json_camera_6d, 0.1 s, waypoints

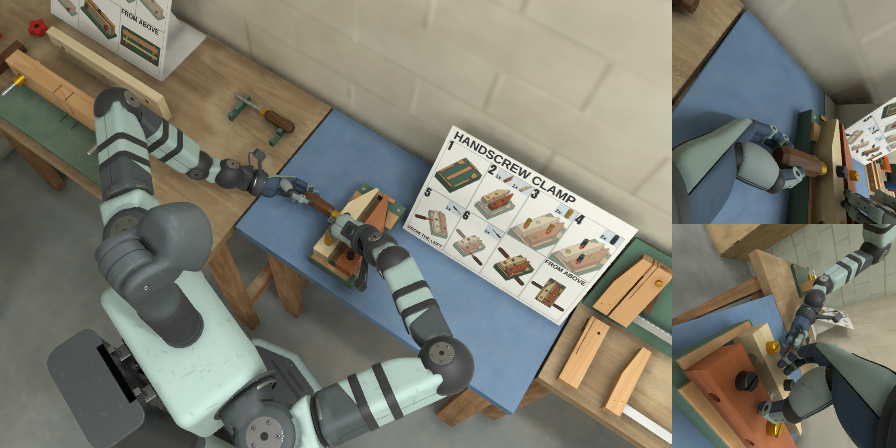R 29 26 1384, 16 9 98, -83 -53 18, 48, tips 12 9 104, 20 69 105, 5 70 105, -8 34 55. L -59 -59 1457, 82 53 -24, -42 26 -87, 23, tips 13 -21 104, 20 -57 105, 5 -57 105, -8 -34 50. Base. Camera 2215, 0 -41 -91
{"right": {"position": [0.029, 0.026, 1.384], "rotation": [-0.540, 0.842, 0.011, -0.827, -0.533, 0.178], "gripper": 0.048, "thumb": [0.012, 0.009, 0.104], "index": [0.020, 0.069, 0.105], "middle": [0.005, 0.070, 0.105], "ring": [-0.008, 0.034, 0.055]}, "left": {"position": [-0.059, -0.059, 1.457], "rotation": [0.394, -0.809, -0.436, -0.421, 0.262, -0.868], "gripper": 0.023, "thumb": [0.013, -0.021, 0.104], "index": [0.020, -0.057, 0.105], "middle": [0.005, -0.057, 0.105], "ring": [-0.008, -0.034, 0.050]}, "base": [0.000, 0.000, 0.000]}

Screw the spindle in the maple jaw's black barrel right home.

{"right": {"position": [0.030, 0.028, 1.387], "rotation": [-0.530, 0.848, 0.001, -0.835, -0.522, 0.175], "gripper": 0.047, "thumb": [0.016, 0.009, 0.105], "index": [0.020, 0.070, 0.105], "middle": [0.005, 0.070, 0.105], "ring": [-0.008, 0.034, 0.056]}, "left": {"position": [-0.059, -0.059, 1.457], "rotation": [0.080, -0.517, -0.852, -0.568, 0.679, -0.466], "gripper": 0.008, "thumb": [0.013, -0.028, 0.103], "index": [0.019, -0.054, 0.104], "middle": [0.005, -0.053, 0.104], "ring": [-0.008, -0.035, 0.048]}, "base": [0.000, 0.000, -0.001]}
